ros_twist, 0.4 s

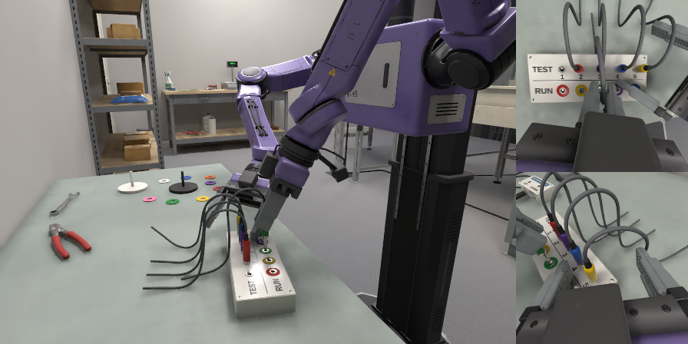R 546 143 57, 63 62 -46, 73 -68 9, 94. L 507 221 98, 39 -15 -91, -36 -93 0, 12. Camera 700 718 344, -33 -90 -28, -94 35 -1

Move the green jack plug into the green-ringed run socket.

right_twist: {linear: {x: 0.000, y: -0.001, z: -0.002}, angular: {x: 0.00, y: 0.00, z: 0.00}}
right_gripper: {position: 0.094}
left_twist: {linear: {x: -0.001, y: -0.001, z: -0.066}, angular: {x: 0.00, y: 0.00, z: 0.00}}
left_gripper: {position: 0.000}
